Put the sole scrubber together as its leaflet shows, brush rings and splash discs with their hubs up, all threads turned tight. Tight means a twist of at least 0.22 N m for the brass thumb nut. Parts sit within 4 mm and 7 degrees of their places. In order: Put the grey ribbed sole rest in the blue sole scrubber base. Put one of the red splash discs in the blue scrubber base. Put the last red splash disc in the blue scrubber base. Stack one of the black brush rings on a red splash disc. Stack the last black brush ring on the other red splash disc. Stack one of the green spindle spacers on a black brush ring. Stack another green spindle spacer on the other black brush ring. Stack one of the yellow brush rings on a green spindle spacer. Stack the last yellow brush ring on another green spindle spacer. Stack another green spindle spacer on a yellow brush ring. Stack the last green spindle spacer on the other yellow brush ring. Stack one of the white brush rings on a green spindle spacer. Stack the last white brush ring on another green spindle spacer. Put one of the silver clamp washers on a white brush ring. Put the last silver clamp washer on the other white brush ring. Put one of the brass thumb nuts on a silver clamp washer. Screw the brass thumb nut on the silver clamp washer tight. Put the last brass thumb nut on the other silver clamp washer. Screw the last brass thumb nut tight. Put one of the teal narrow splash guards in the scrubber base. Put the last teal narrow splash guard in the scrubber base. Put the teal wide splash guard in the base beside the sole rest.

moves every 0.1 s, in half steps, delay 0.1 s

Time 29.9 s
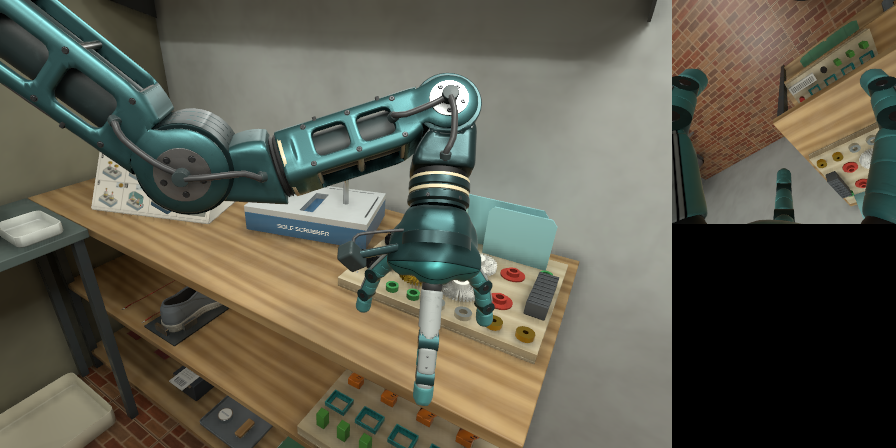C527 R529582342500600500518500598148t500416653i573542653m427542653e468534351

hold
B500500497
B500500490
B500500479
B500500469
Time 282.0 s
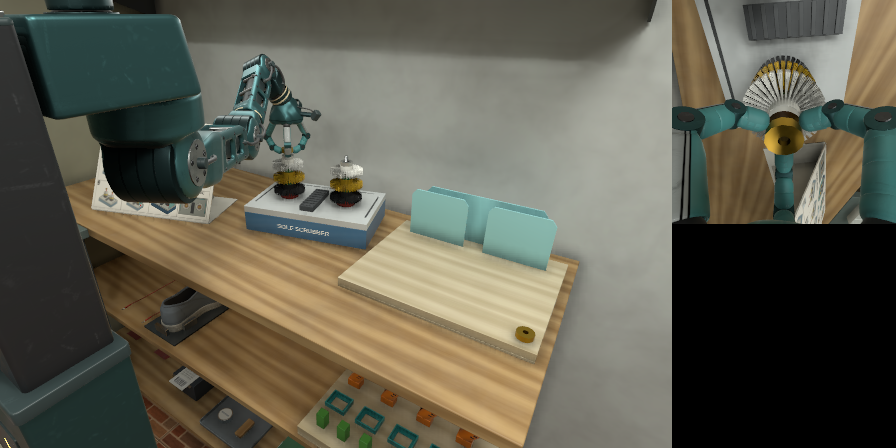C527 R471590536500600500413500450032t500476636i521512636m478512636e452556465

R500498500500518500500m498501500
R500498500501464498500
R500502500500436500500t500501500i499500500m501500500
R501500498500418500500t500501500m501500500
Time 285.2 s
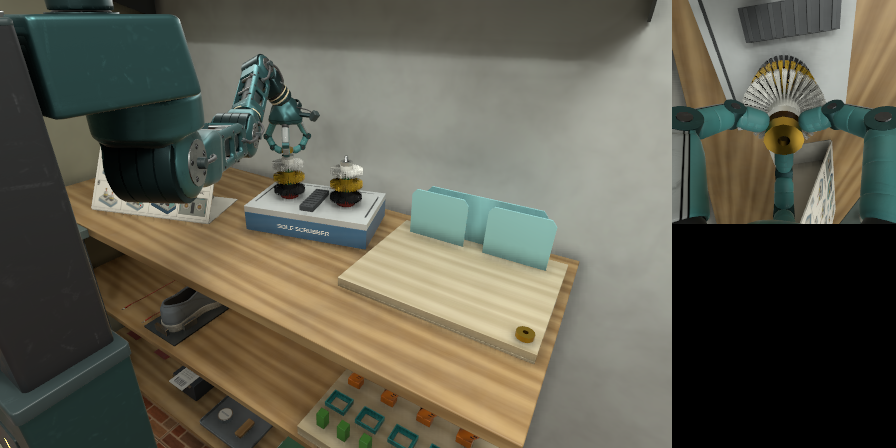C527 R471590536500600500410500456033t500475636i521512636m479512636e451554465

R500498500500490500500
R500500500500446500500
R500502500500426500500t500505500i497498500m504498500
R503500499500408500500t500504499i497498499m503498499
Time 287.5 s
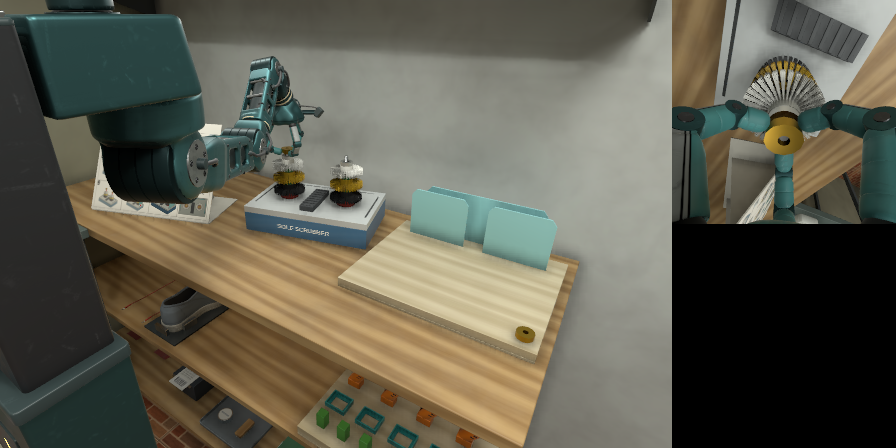C527 R471590536499600500436500423030t500477636i520511635m480512636e454563463

R502500501501578498500t500499500i501500500m499500500
R500500500500568500500i501501500
R500500500500544500500t500498500i502501500m498501500
R502498501500490500500t500497500i502501500m498501500
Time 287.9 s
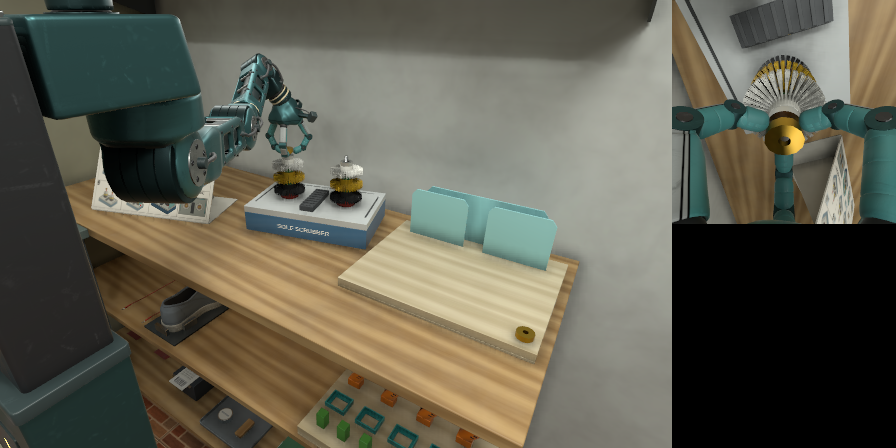C527 R471590536500600500408500462032t500476636i521512636m478513636e451552465

R500500500500446500500
R501502498500424500500t500503501i498499501m503498500
R501500498500408500500t500504499i497498499m504498498
R500500500500424500500t500501500i500500501m501500500
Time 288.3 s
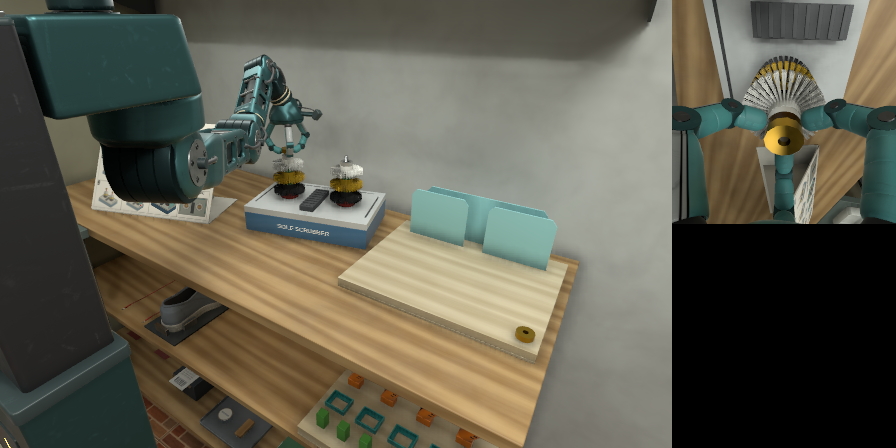C527 R471590536500600500440500420032t500476636i521512636m479512636e455563463

R502500501500502500500t500500499i499499499m502499499
R500500500500570500500t500501500
R500500500500584500500t500501500i499500500m501499500
R502500501500572500500t500500501i501500500m499500500
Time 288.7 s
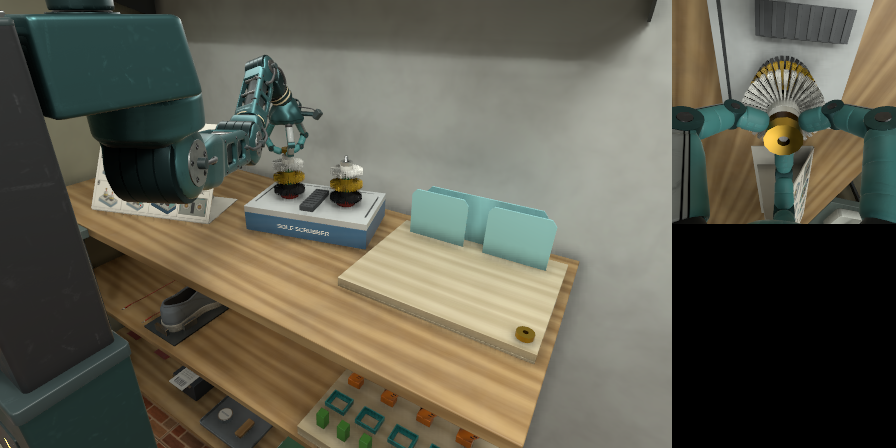C527 R471590536500600500420500440031t500477636i521512636m479512636e453559464

R500498500500562500500t500498500i502501500
R500498500501518498500t500497500m498501500
R500498500501464498500t500498500
R500502500500434500500t500501501i500500501m501499500
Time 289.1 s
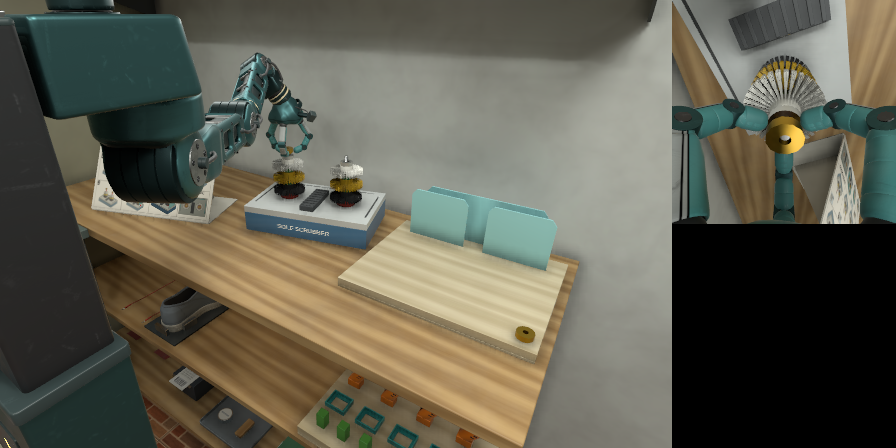C527 R471590536500600500413500451035t500474636i522513636m477513636e452555465

R500502500500416500500t500502500i499500500
R503500499500404500500t500505498i495497498m506496497
R503500499500460500500t500502500i498499500m502499500
R503500499499546502500t500502499i498499499m503498499
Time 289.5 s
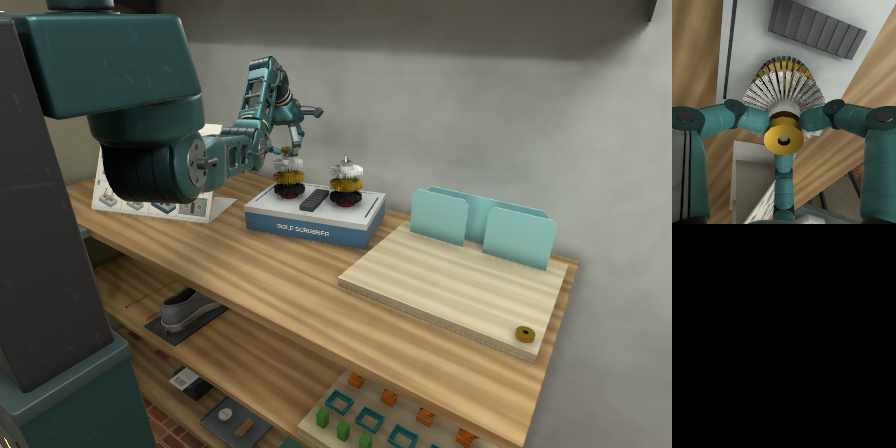C527 R471590536500600500449500414030t500477636i520511635m479512636e455565463

R500500500499584502500t500499500m502499499
R499498502501578498500t500498500i502501500m500500499
R500498500501568498500t500496500i503502501m498501500
R502500501500542500500i503502501
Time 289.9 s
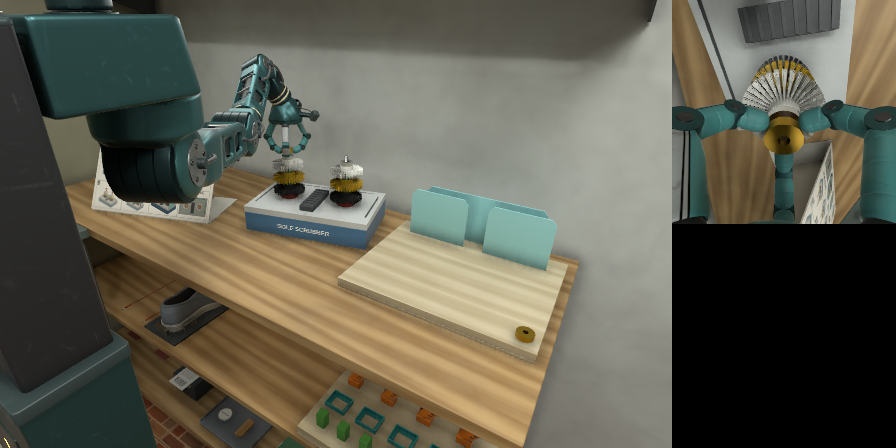C527 R471590536500600500410500456033t500475636i521512636m478512636e452553465

R502500501500490500500i503502501m498501501
R500500500500446500500i502501501
R499500497500426500500t500505500i497498500m503498500
R500500500500410500500t500503499i496498498m503498498
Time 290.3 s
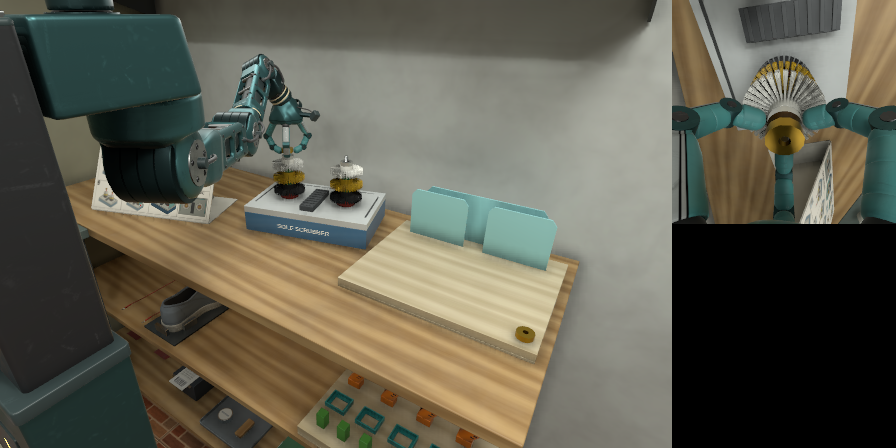C527 R471590536500600500426500433037t500474636i524514637m477513637e453560464

R502500501500424500500t500501501i499500500m501500500
R503500499502502501500t500499500i499499500m501499500
R501500498502570501500t500501500i498499499m502499499
R498500499500582500500t500500499i499499499m502499499
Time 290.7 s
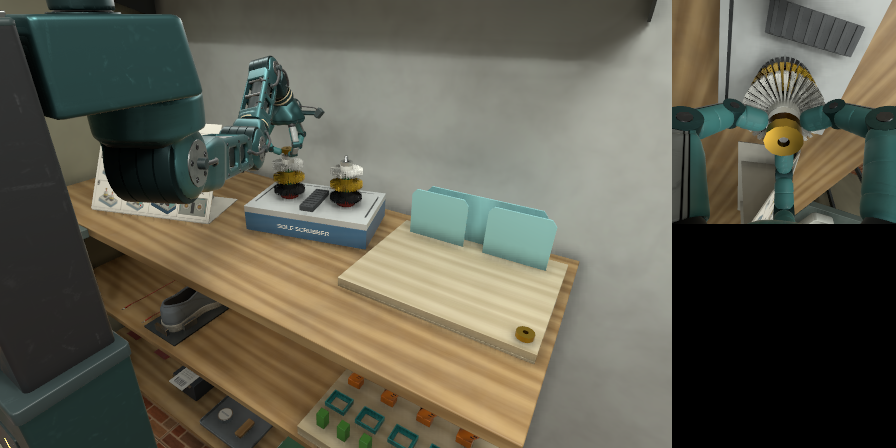C527 R471591535500600500430500429033t500475636i521512636m478513636e454562464

R499498502500572500500t500498500i502501500m499500500
R502498501500562500500i503502501m498501500
R503498499500518500500i503502501
R500500500500464500500t500499501
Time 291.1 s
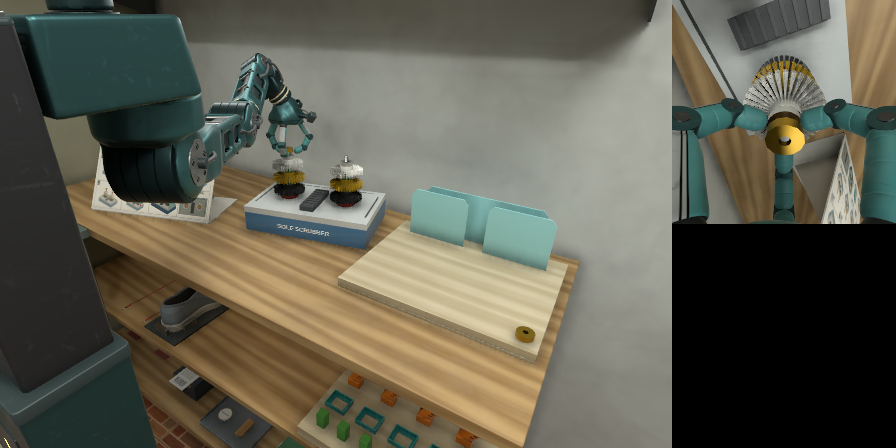C527 R471590536499600500408500460036t500474636i523513636m477513636e452552465

R500502500501436498500t500502500i499500500m501500500
R500500500500418500500t500501500
R500500500500404500500t500505498i494497497m506497497
R502500501500458500500t500503500i498499500m502499500
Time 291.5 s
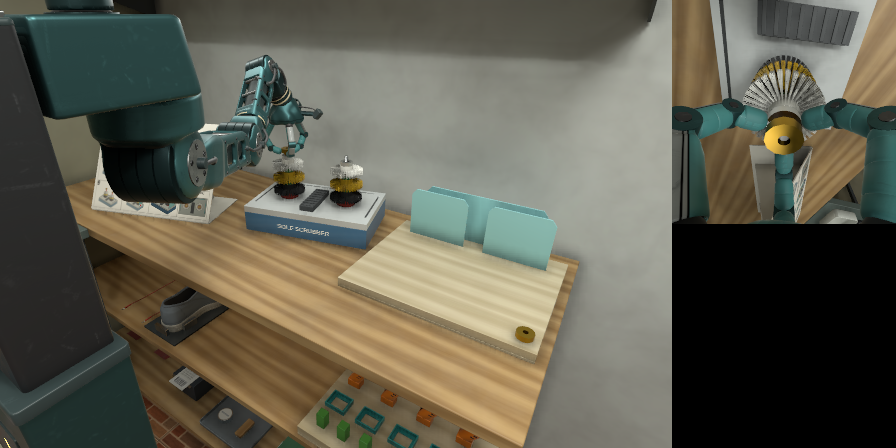C527 R471590536500600500447500415033t500475636i522513636m478513636e455564463

R503500499500546500500t500501499i498499499m502499499
R500500500500584500500t500499500m501500500
R500500500500576500500t500498500i501501500m499500500
R500498500500566500500t500497501i503502501m498501500
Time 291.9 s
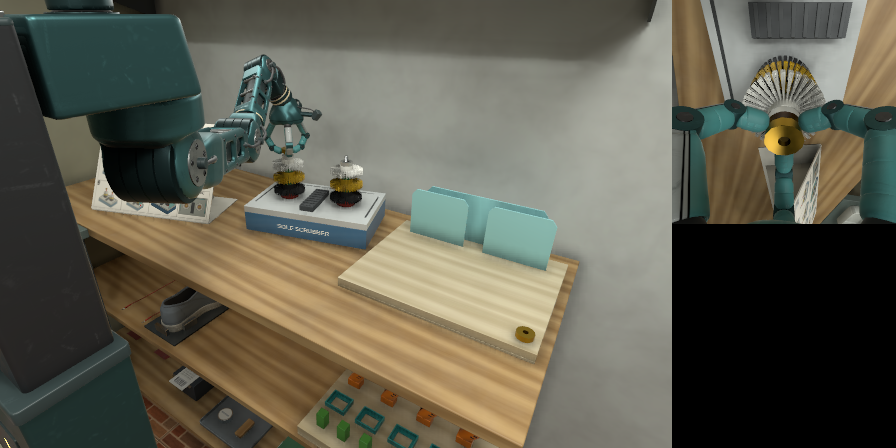C527 R471591536499600500416499445032t500476635i521512635m478512636e452557465

R502498501500544500500t500497501
R500498500501490498500
R500500500501446498500
R500502500500426500500t500505500i497498500m503498500
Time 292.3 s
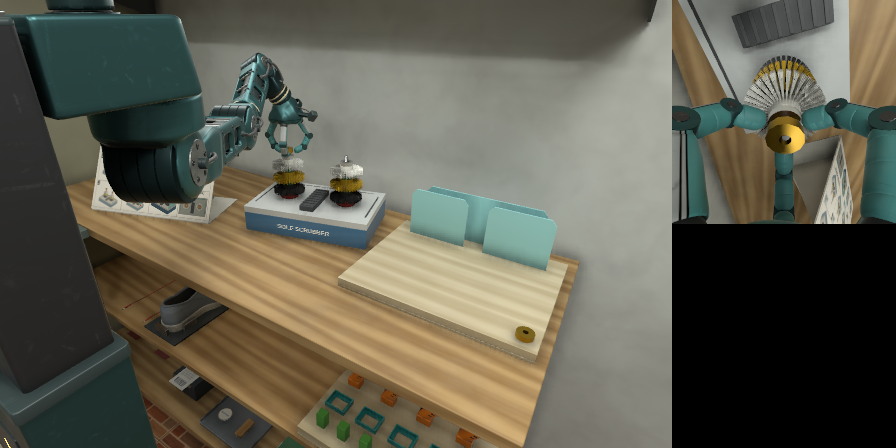C527 R471590536500600500417500445037t500473636i523513636m477513636e452558465

R500502500500410500500t500503499i497499499m502499499
R501500498500424500500t500501500i500500501m500500501
R503500499500502500500t500499500i500500501m500500501
R500500500499570502500t500501500i499499500m501499500
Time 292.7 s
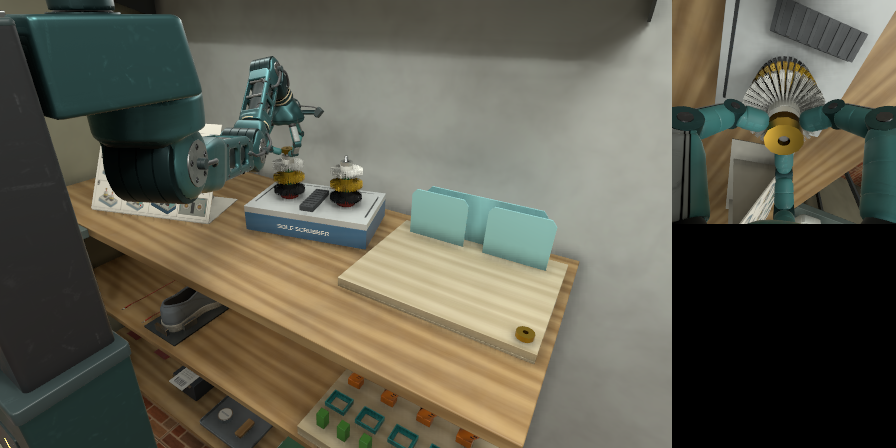C527 R471590535500600500443500418034t500475636i522513636m477513637e455564463

R497500501500582500500t500500499i499500499m501499499
R500498500501572498500t500498500i501501500m499500500
R502498501500562500500i503502500m498501500
R502498501500518500500t500497501
